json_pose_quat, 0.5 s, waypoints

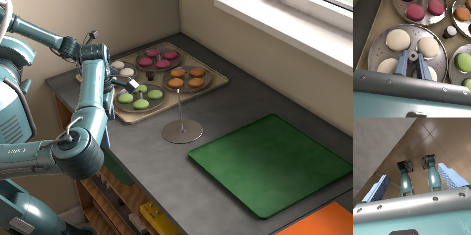R 353 0 994, 0 0 -100, 0 -100 0, 110. L 264 660 804, 59 41 -70, 57 -82 0, 19. Base. Camera 619 -1212 1824, -6 83 -55, 100 1 -9
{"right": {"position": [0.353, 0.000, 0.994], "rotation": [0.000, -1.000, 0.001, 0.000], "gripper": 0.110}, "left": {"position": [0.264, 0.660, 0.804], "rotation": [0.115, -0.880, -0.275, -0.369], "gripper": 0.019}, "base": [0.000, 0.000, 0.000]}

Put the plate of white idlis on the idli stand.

{"right": {"position": [0.353, -0.001, 0.994]}, "left": {"position": [0.306, 0.602, 0.871], "rotation": [0.118, -0.881, -0.274, -0.368], "gripper": 0.000}}
